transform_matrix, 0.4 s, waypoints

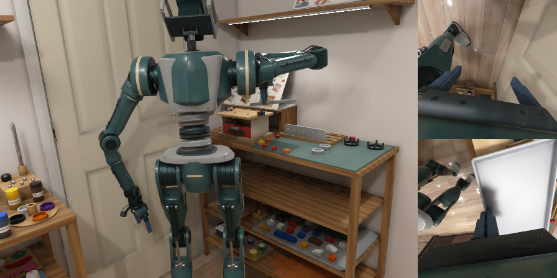R 328 -300 1097, -17 -7 -98, 74 -67 -8, 3. L 130 328 514, 14 -14 -98, 72 70 0, 110. Base. Camera -1325 -215 1387, 95 12 -28, 11 -99 -6
right matrix: 0.651 0.740 -0.171 0.328 0.740 -0.668 -0.072 -0.300 -0.168 -0.080 -0.983 1.097; gripper: 0.003
left matrix: -0.683 0.717 0.139 0.130 0.703 0.697 -0.142 0.328 -0.198 0.001 -0.980 0.514; gripper: 0.110
base: 0.000 0.000 0.000

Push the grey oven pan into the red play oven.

right matrix: 0.651 0.741 -0.166 0.315 0.741 -0.667 -0.071 -0.195 -0.164 -0.077 -0.984 1.114; gripper: 0.000
left matrix: -0.683 0.717 0.139 0.130 0.703 0.697 -0.142 0.327 -0.199 0.001 -0.980 0.514
